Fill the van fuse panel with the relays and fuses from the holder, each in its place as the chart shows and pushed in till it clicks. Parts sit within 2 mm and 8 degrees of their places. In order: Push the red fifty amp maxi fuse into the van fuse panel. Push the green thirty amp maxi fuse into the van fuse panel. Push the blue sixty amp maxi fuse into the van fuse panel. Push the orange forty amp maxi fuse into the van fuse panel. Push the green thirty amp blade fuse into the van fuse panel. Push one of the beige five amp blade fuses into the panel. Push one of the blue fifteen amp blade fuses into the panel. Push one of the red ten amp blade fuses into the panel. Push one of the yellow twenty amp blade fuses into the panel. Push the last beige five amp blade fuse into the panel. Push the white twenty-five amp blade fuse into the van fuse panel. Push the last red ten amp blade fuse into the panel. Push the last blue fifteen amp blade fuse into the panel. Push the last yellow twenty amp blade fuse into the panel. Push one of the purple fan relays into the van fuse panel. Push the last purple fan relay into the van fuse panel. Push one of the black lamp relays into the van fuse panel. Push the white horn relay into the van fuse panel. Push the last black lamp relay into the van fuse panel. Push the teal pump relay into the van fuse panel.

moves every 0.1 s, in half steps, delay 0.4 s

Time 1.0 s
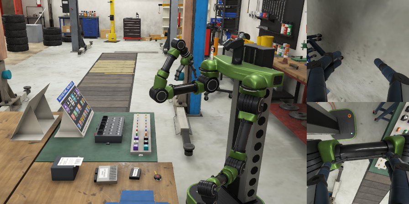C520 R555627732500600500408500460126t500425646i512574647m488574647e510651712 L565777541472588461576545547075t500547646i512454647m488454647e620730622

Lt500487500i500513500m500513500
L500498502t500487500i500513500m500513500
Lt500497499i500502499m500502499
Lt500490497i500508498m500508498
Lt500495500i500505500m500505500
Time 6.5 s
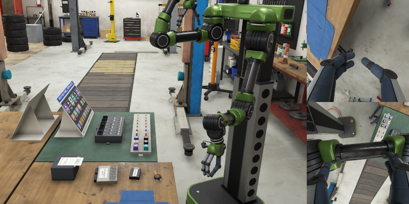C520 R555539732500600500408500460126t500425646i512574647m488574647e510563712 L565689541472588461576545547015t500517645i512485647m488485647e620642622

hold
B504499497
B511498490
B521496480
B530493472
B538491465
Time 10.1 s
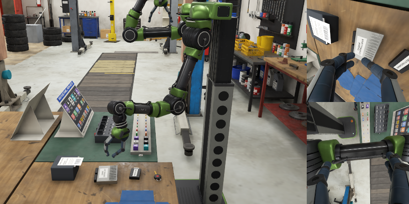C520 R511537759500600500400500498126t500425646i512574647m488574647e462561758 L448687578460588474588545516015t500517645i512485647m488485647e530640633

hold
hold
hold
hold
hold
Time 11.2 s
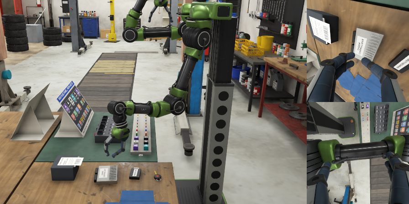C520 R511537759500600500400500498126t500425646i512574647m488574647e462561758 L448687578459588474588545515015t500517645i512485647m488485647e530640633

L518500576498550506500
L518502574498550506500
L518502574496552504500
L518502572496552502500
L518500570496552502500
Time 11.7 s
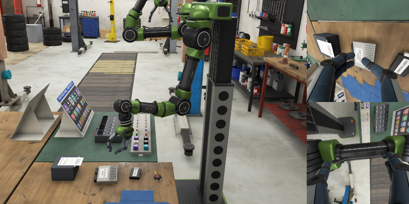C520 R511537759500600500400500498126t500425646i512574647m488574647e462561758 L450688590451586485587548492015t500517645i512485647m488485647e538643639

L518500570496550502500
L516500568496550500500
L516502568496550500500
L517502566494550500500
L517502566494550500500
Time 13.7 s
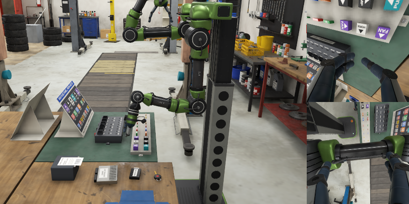C520 R511537759500600500400500498126t500425646i512574647m488574647e462561758 L462690645473590535500536407015t500517645i512485647m488485647e563645650

L513500556488548500500
L513500556488548500500
L513500554488548500500
L513500554488550500500
L513500554488550502500
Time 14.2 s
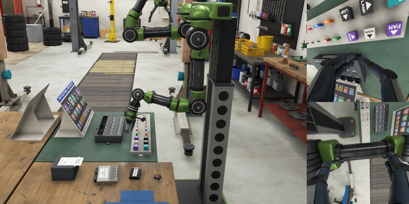C520 R511537759500600500400500498126t500425646i512574647m488574647e462561758 L465690657487593535467529410015t500517645i512485647m488485647e564645649

L513500554488550502500
L513500554488548502500
L513500554488548502500
L513500554488548502500
L513502554488550504500
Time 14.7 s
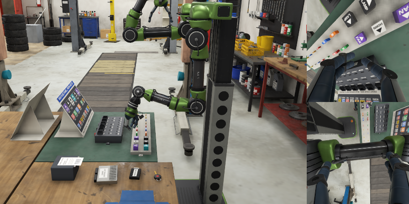C520 R511537759500600500400500498126t500425646i512574647m488574647e462561758 L467690668498596529438521425015t500517645i512485647m488485647e564645648

L513502554486550504500
L513502554486548504500
L513500554486548504500
L513500554486548504500
L513500554486548504500
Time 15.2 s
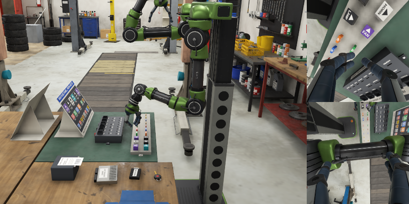C520 R511537759500600500400500498126t500425646i512574647m488574647e462561758 L470691679505598519415514449015t500517645i512485647m488485647e563645648

L513500552488546506500
L513500546490540506500
L511500536492532504500
L508500522494520502500
hold
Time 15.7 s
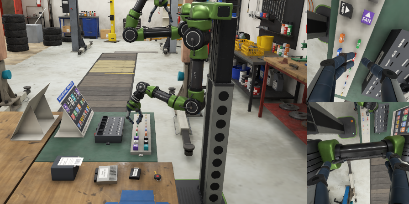C520 R511537759500600500400500498126t500425646i512574647m488574647e462561758 L472691690507600506402508480015t500517645i512485647m488485647e560646648

L504498504
hold
L502498500
hold
hold
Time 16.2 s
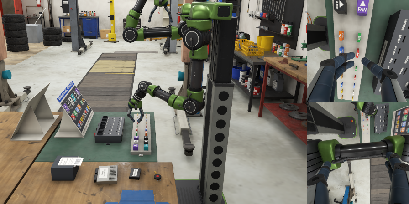C520 R511537759500600500400500498126t500425646i512574647m488574647e462561758 L474691696505600500400505497015t500517645i512485647m488485647e559646648

hold
hold
L502500498
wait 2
L506518504
L508538510
L508554512
L506558510
L504552504
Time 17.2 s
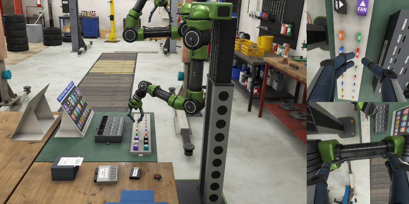C520 R511537759500600500400500498126t500425646i512574647m488574647e462561758 L474692696505600500400505497015t500517645i512485647m488485647e559646648

L504544502
L504532500
L504524500
L502514500
hold
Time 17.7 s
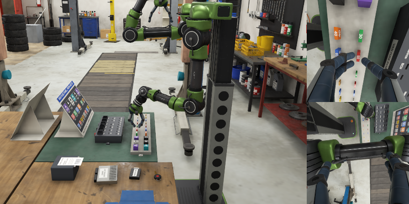C520 R511537759500600500400500498126t500425646i512574647m488574647e462561758 L474702698506600500400506497015t500517645i512485647m488485647e559646648

hold
hold
L500502500t500497500i500504500m500504500
L500504500t500496500i500505500m500505500
Lt500496500i500505500m500505500
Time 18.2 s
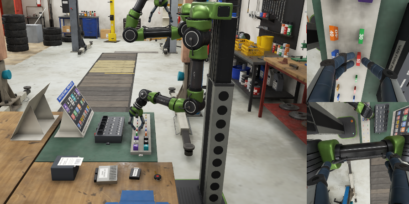C520 R511537759500600500400500498126t500425646i512574647m488574647e462561758 L475706698506600500400506497015t500517645i512485647m488485647e559646648

Lt500496500i500505500m500505500
Lt500496500i500505500m500505500
L502498500t500499500i500501500m500501500
L502482498t500493497i500506497m500506497
L496462496t500485493i500512494m500512494
L472444483t500480489i500516492m500516492
L445438467
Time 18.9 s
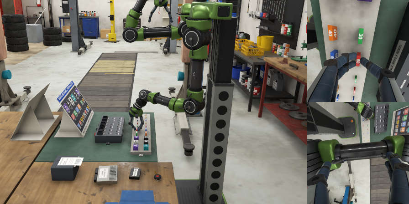C520 R511537759500600500400500498126t500425646i512574647m488574647e462561758 L474707698505600500400505497006t500513646i512490647m488490647e559646648

L419442450t500481490i500516492m500516492
L401452440
L393464436t500482491
L389474434
L391480434
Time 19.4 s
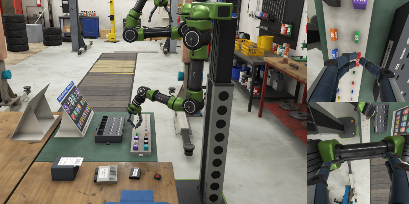C520 R511537759500600500400500498126t500425646i512574647m488574647e462561758 L471700696505600500400505497003t500511644i512491646m488491646e558646649

L393486436
L405490442500500502500
L421496450
L441504461
L459510473
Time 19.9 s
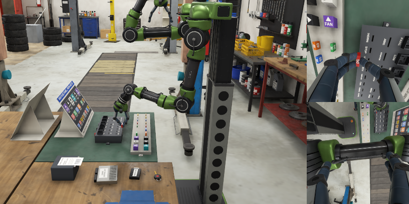C520 R511537759500600500400500498126t500425646i512574647m488574647e462561758 L449692684506600500400506497003t500511644i512491646m488491646e545645654

L476514483
L488516494
L498514498
hold
hold
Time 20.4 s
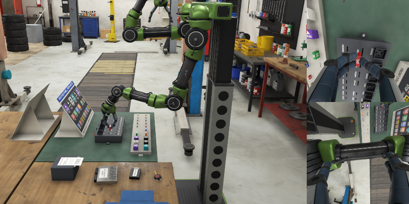C520 R511537759500600500400500498126t500425646i512574647m488574647e462561758 L433692674506600500400506497003t500511644i512491646m488491646e532642655

hold
hold
L502502500
L504506500
L504510500
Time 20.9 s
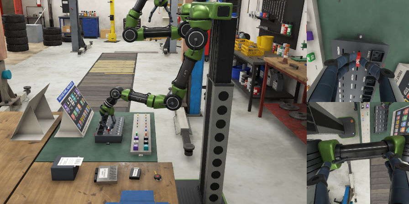C520 R511537759500600500400500498126t500425646i512574647m488574647e462561758 L432695673505600500400505497003t500511644i512491646m488491646e531641655

L504512500
L502508500
hold
hold
hold
L502508500
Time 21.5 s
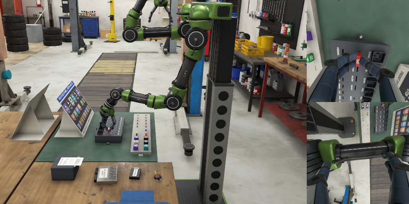C520 R511537759500600500400500498126t500425646i512574647m488574647e462561758 L432696673505600500400505497003t500511644i512491646m488491646e531642655

L502516500
L502520500
L504520500
L506522498
L506528498
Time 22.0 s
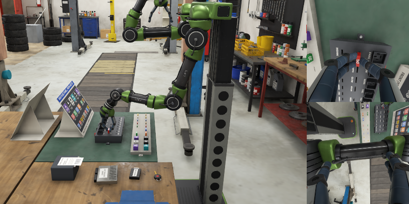C520 R511537759500600500400500498126t500425646i512574647m488574647e462561758 L432698673505600500400505497003t500511644i512491646m488491646e531642655

L506528498
hold
L508518498
L506508498
L506502498
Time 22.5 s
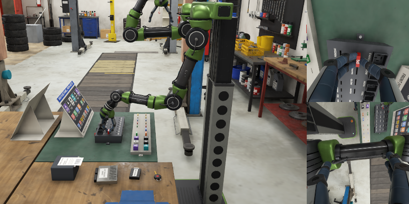C520 R511537759500600500400500498126t500425646i512574647m488574647e462561758 L431699673504600500400504497003t500510644i512491645m488491646e531641655

L506496498
L506496498
hold
L504496500
hold
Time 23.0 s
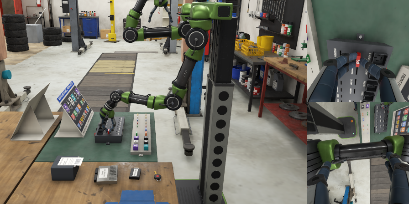C520 R511537759500600500400500498126t500425646i512574647m488574647e462561758 L431699673505600500400505497003t500511644i512491645m488491645e531641655

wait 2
L504498498t500490496i500508497m500508497
Lt500501500i500501500m500501500
L504488498t500502500i500499500m500499500
L508474500t500502500i500497500m500497500
L524458505t500501500
